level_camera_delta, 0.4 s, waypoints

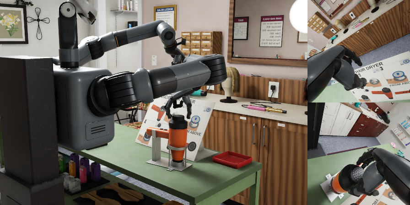R 111 319 1445, 1 100 1, -98 1 22, 65, tips 17 6 124, 27 87 124, 6 87 125, -13 40 63. L 123 155 1664, 0 100 0, -49 0 -87, 21, tips 17 -20 124, 26 -72 125, 6 -44 75, -13 -40 67. Base. Camera 1373, 0 18 98, 100 0 0

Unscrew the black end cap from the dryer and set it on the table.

R500499500501593500499t500500500i500500500m500501500r500500503 L499500500500500500501t500500500i500500500m500501499r500500500
